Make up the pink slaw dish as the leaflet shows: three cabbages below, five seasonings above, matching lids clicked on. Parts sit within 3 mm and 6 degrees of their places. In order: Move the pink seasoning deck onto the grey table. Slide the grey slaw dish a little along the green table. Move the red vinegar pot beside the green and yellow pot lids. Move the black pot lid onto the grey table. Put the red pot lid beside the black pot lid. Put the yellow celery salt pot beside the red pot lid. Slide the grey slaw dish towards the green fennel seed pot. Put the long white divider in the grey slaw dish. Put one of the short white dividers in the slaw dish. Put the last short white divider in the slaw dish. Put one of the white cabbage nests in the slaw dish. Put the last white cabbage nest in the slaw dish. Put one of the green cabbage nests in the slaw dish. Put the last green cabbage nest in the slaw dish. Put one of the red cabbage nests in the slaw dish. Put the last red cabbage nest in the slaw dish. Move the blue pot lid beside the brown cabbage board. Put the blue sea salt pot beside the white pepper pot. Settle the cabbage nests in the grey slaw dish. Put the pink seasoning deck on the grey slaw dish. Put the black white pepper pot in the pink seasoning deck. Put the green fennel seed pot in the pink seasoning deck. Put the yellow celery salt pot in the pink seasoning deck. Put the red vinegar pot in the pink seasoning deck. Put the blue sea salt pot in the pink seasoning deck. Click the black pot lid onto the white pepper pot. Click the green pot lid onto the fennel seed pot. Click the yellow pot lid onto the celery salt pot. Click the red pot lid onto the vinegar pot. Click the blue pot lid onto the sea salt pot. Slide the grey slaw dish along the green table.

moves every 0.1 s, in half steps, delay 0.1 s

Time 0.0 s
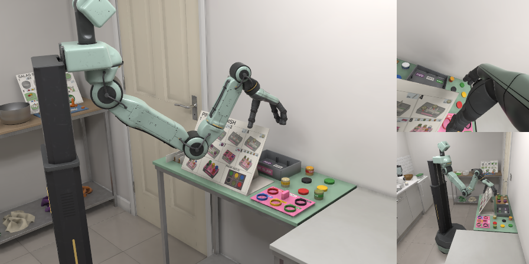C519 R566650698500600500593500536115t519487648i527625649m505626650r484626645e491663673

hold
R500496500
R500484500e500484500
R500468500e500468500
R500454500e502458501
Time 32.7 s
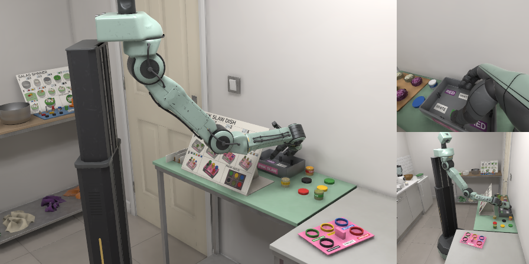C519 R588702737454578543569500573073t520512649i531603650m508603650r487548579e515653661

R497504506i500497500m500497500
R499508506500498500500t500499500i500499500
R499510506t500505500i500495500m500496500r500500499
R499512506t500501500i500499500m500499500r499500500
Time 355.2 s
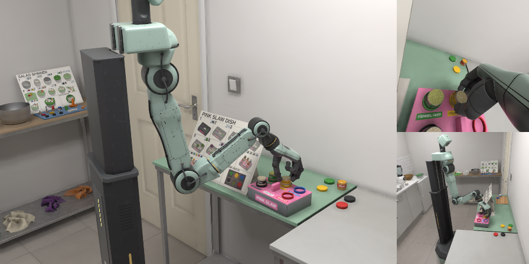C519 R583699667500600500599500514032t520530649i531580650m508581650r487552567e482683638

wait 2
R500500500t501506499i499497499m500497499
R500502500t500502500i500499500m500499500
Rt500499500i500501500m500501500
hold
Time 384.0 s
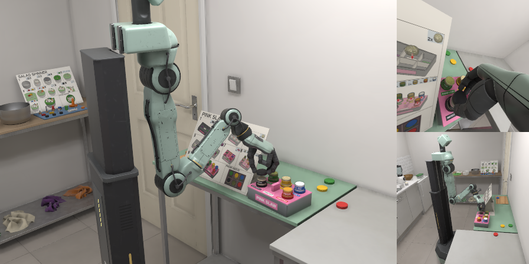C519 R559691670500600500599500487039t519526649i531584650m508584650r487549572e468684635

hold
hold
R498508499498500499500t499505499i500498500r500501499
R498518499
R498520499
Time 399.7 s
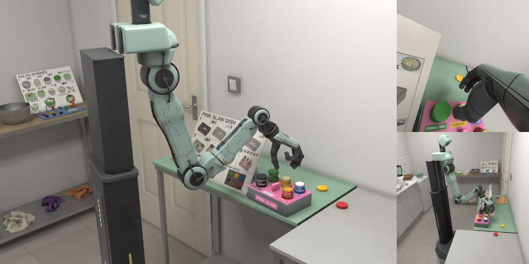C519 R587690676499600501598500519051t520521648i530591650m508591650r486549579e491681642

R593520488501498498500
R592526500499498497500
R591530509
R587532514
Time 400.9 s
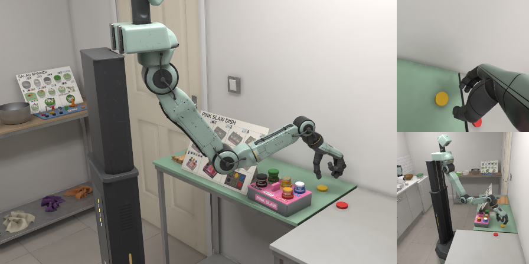C519 R628702676500600500598500520051t520521648i530591650m508591650r486549580e519668646

hold
hold
R499512512
R496528524
R493542532
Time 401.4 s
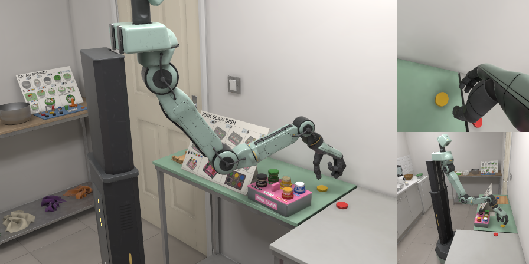C519 R628703677500600500598500520051t520521648i530591650m508591650r486549580e518668647

R492550536
R494548527
R496542517
R498536506
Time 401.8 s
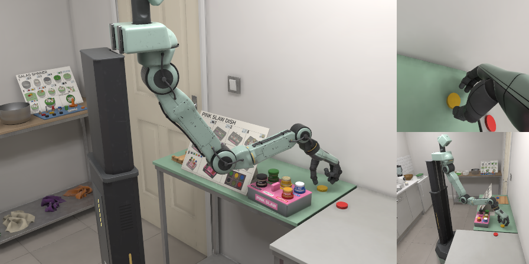C519 R626713684500600499598500520051t520521648i530591650m508591650r486549580e516669649

R499530502
R500516500
hold
hold
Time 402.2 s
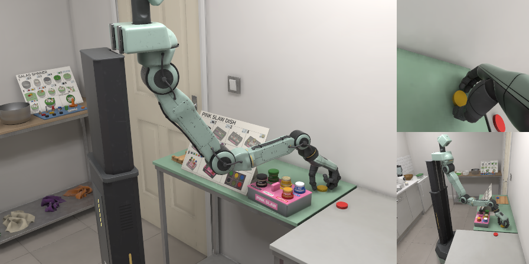C519 R626719685500600500598500520050t520521648i530591650m508591650r486549580e516669649

Rt500503500i500496500m500496500
Rt500506500i500495500m500493500
Rt500509500i500495500m500495500
Rt500503500i500494500m500495500
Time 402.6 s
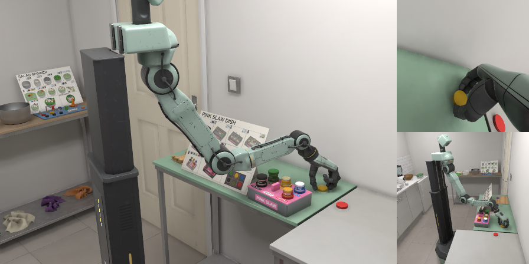C519 R626719684500600500598500520043t520525648i530587650m508586650r486549580e515669649

Rt499498500i500495500m500499500
Rt500501500i500499500
Rt500506499i500500499m500498499r500500497
hold
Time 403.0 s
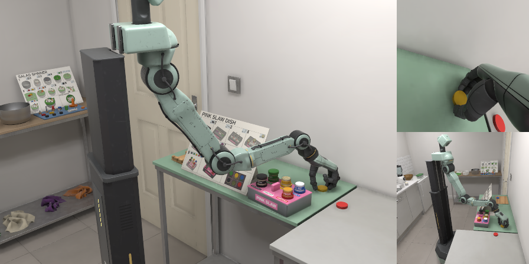C519 R626719684500600500598500520040t519525649i531584650m508585650r486549579e515669649

R500490500t501506499i500498499m500497499r500500496
R500470500r500500497
R493446493r500500497
R479426481r500501497
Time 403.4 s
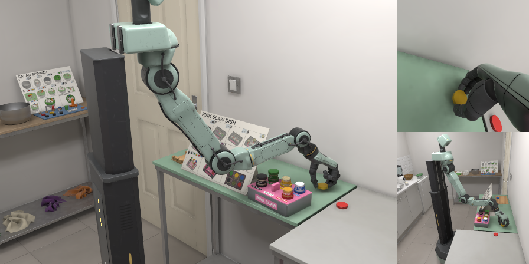C519 R626715684500600500598500520039t520527648i531585649m508585650r486549575e516669649

R462426467502502501500r500501497
R447440454
R433452449499504502500
R425460451
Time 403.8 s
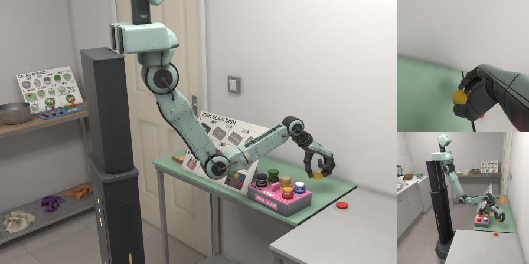C519 R616700676501600501598499519039t520527648i531585649m508584650r486550572e511672646

R418464461499504502500
R414462473501504503500
R412466483499504504500
R411472488498504503500
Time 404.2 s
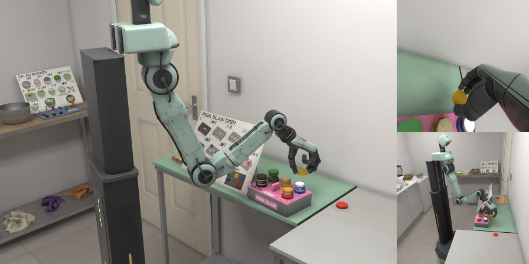C519 R598691669502600501599498516039t520527648i531585649m508584650r486550571e498678642

R425488492
R453512494
R479520495
R494512498
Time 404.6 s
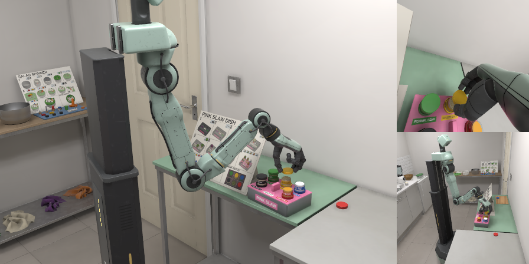C519 R584690667501600500599499514039t520527648i531585649m508584650r486550571e487682640

hold
hold
hold
hold
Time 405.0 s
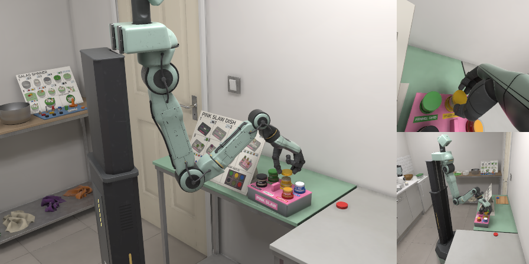C519 R584691667500600500599500514039t520527648i531585649m508584650r486550571e486682639

hold
R500502500
hold
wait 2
R498508499
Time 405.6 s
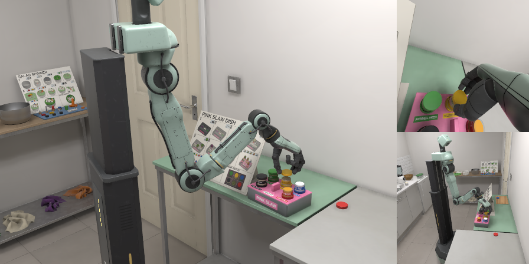C519 R584691667500600500599500514039t520527648i531585649m508584650r486550571e486682639

R497516501500502500500
R497518501
R498516499
R500516500
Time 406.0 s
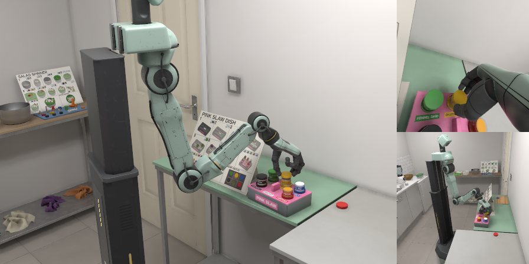C519 R583694667500600500599500514039t520527648i531585649m508584650r486550571e484682639

R500514500
R500510500
hold
hold
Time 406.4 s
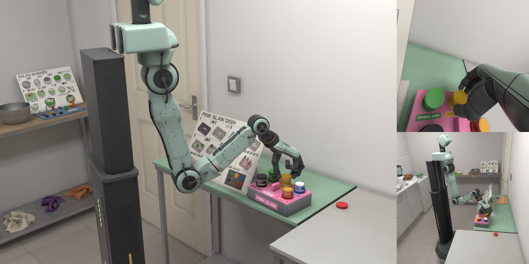C519 R584696667500600500599500514039t520527648i531585649m508584650r486550571e483683639

Rt500509499i499497500m500496499
Rt501520496i499491499m500491498
Rt502533490i498485497m499485495
Rt503537487i498482495m499482493r500501498
Rt503537487i498482495m499481493r500501497
R500512500i498481495
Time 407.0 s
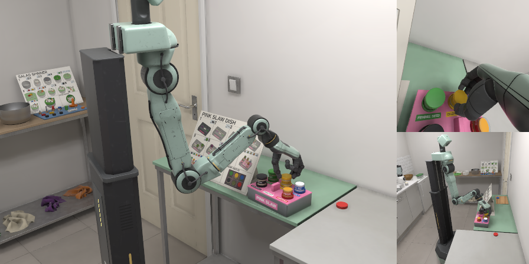C519 R583696667500600500599500514036t520529648i531584650m508584649r486550570e483683639

R500518500r500501498
R500522500
R500526500
R500528500
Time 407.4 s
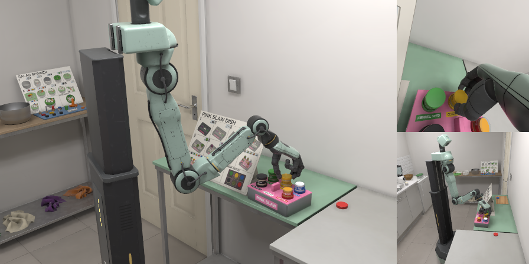C519 R583697667501600500599499514036t520529648i531583650m507583649r486552568e482683638

hold
R500526500
hold
R500520500
R500512500
R500508500
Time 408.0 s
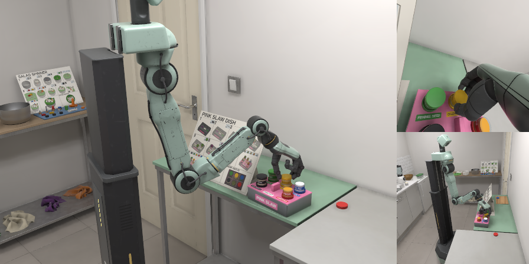C519 R583697667501600500599499514036t520529648i531583650m507583649r486552568e482683638

R500504500
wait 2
R500504500t502528492i498486497m500486496
R500502500t501510498i499495499m500495499
Rt500499500i500501500m500500499
Rm500500499
Ri500501500m500501500
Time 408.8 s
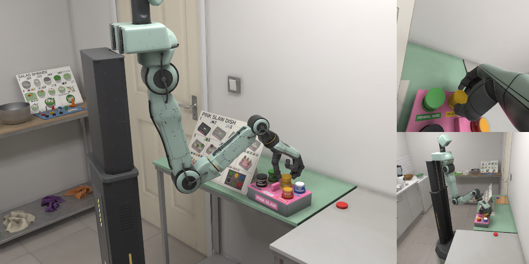C519 R584696667500600500599500514039t520527648i531585650m507584649r486552568e483683639

Rt500500499i500501500
Rt500498500i500503500m500503500
R500498500t500494500i500506500m500507500r500499503
R500480500m500507501r500498507
R503460499t500497501i499503500m501503501r500497508
R523452494i499500500m501499500r500498507
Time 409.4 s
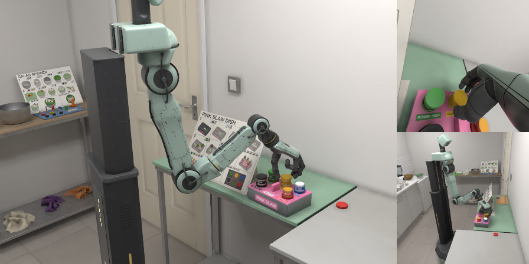C519 R583695667500600500599500514050t520522648i531591650m507591650r486550571e483682639

R548454487500502500500r500499505
R570482483501504503500m500499500
R584512480500504500500r500500502
R587526472500506500500
